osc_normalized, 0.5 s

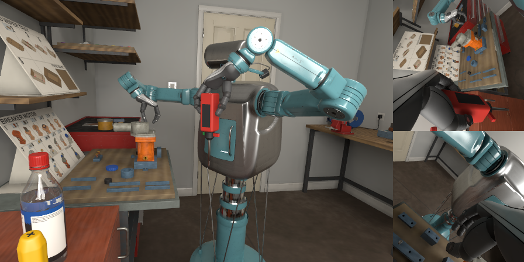R 335 -301 211, 0 0 -100, -87 50 0, 23, tips 15 28 124, 24 67 125, 7 66 125. L 458 270 325, 35 8 -93, -23 97 0, 36, tips 16 -21 124, 22 -72 126, 4 -72 126. Base. Camera 916 751 392, -64 -75 -19, -76 64 3

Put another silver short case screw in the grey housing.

[-0.101, -0.310, -0.543, 0.000, 0.000, 0.000, 0.51, 0.000, 0.000, 0.000, 0.000, 0.000, 0.000, 0.000, 0.000, 0.000, 0.000, 0.000, 0.000, 0.000, 0.000, 0.000, 0.56, -0.008, 0.000, 0.005, 0.000, 0.000, 0.000, 0.006, 0.001, 0.000, 0.000, 0.000, 0.000]
